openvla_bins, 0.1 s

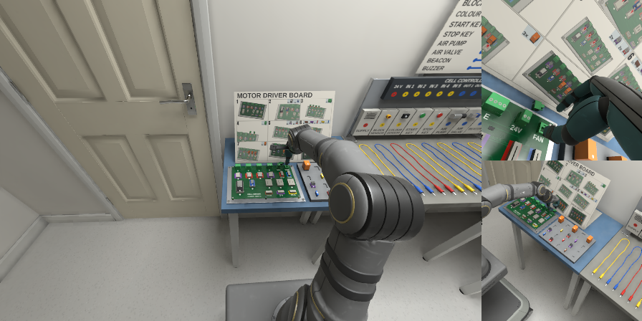R 191 -4 742, -1 74 68, 24 -66 72, 16, tips 13 19 105, 13 59 105, 6 36 62. Base. Camera 549, 0 -74 -67

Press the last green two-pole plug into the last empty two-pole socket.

127 127 129 129 137 137 50 128 128 128 128 128 128 128 128 128 128 128 128
